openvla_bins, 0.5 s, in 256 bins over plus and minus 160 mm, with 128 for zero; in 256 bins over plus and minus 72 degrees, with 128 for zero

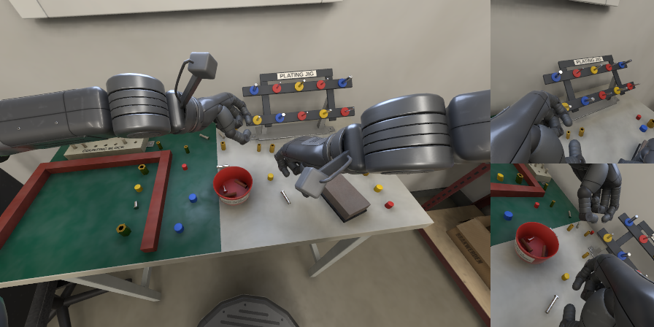R 99 39 399, 2 65 76, -52 -64 56, 12, tips 17 28 107, 17 66 108, 6 43 74, -10 40 66, -22 39 60. L 12 -72 415, 70 46 55, -6 80 -60, 11, tips 17 -29 106, 18 -66 108, 6 -44 74, -10 -40 66, -21 -39 60. Base. Camera 407, -2 -65 -76

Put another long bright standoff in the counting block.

130 145 144 129 176 184 31 128 128 128 128 128 128 128 128 128 128 128 128 128 128 128 128 128 128 128 128 128 29 128 128 128 128 128 128 128 128 128 128 128 128 128 128 128 128 128 128
